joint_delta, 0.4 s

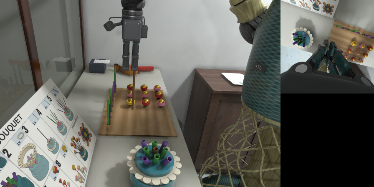R joints 141 13 37 106 -40 -54 59, 687 -20 1109, 0 0 -100, -14 -99 0, 7. Torso joints 676. Base. Camera 778 611 1324, -18 -87 -45, -98 17 6

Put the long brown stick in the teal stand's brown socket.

R496422555473539499554494 T501 B500500500
